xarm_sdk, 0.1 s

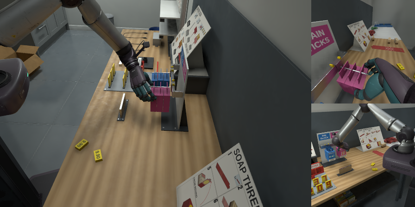R 641 -33 168, 58 -23 -78, -36 -93 1, 68, tips 16 7 124, 21 91 125, 4 91 125, -13 83 122, -27 86 109. Camera 382 -717 702, 29 72 -63, 94 -34 4
arm.set_servo_cartesian([641.4, -33.1, 168.1, 179.4, -38.6, -20.9])
arm.set_gripper_position(605)
arm.move_thumb(15.7, 7.4, 124.4)
arm.move_index(20.9, 90.8, 125.0)
arm.move_middle(4.3, 90.7, 125.3)
arm.move_ring(-12.6, 82.8, 121.8)
arm.move_little(-27.4, 85.8, 108.7)

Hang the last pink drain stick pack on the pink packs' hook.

arm.set_servo_cartesian([641.3, -33.1, 168.2, 179.4, -38.6, -20.8])
arm.set_gripper_position(747)
arm.move_thumb(15.7, -4.6, 124.4)
arm.move_index(20.9, 99.8, 125.0)
arm.move_middle(4.3, 100.7, 125.3)
arm.move_ring(-12.6, 96.8, 121.8)
arm.move_little(-27.4, 97.8, 105.7)
